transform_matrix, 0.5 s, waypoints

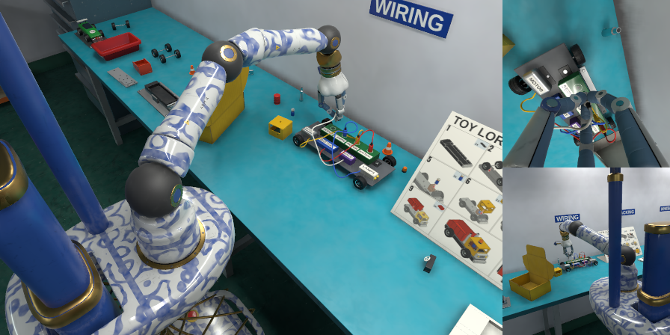R 704 81 107, 16 -13 -98, 55 -81 20, 5, tips 0 -8 146, 9 5 146, -12 7 147. Base. Camera -70 -530 790, 42 59 -69, 79 -61 -5
matrix: 0.816 0.554 0.161 0.704 0.574 -0.809 -0.126 0.081 0.061 0.196 -0.979 0.107; gripper: 0.005; thumb: 0.000 -0.008 0.146; index: 0.009 0.005 0.146; middle: -0.012 0.007 0.147
base: 0.000 0.000 0.000

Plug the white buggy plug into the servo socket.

matrix: 0.817 0.554 0.156 0.694 0.574 -0.805 -0.149 0.081 0.043 0.211 -0.976 0.101; gripper: 0.043; thumb: 0.000 0.024 0.122; index: -0.030 -0.017 0.108; middle: 0.027 -0.016 0.110
